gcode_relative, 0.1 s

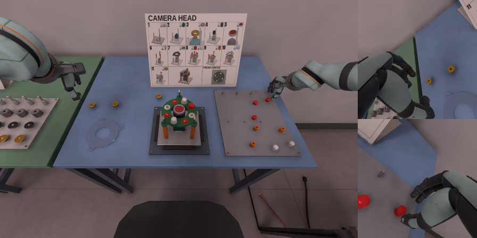R 591 -404 42, 0 0 -100, 99 -17 0, 30, tips 13 18 105, 20 60 105, 6 60 105. L 447 283 203, 0 0 -100, -94 -34 0, 25, tips 13 -13 91, 13 -66 91, 5 -36 63. Base. Head 0 48. Camera 132 -1 509, 58 0 -82, 0 -100 0

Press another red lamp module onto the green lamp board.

T1 G91 G1 X0.0 Y0.0 Z0.0 A0.0 B0.0 C0.0 S30.2
T2 G91 G1 X0.0 Y0.0 Z0.0 A0.0 B0.0 C0.0 S25.3
